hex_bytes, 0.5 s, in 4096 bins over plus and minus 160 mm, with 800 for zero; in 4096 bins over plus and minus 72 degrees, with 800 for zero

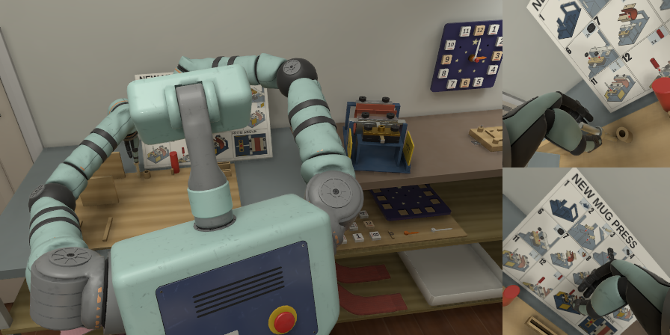R -180 514 1069, 0 100 0, -3 0 100, 13, tips 13 27 104, 18 52 105, 3 52 105. L -370 605 1014, 0 100 0, 45 0 -89, 23, tips 12 -21 104, 18 -57 105, 3 -58 105. Base. Camera 688, -2 54 84, 100 3 0

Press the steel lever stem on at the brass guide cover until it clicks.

800800800800800800D8780080080080080080080080080080480182B800800800BFF80B7D7800800825800800827801800800800
